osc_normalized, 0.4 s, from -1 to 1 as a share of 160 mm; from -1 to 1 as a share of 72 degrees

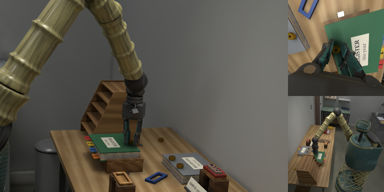R 651 -105 904, 0 0 -100, -71 70 0, 22. Base. Camera -251 -1543 1467, 53 82 -22, 84 -53 7

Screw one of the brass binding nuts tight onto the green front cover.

[0.000, 0.000, 0.000, -0.004, 0.006, -0.004, 0.39, 0.000, 0.000, 0.000]
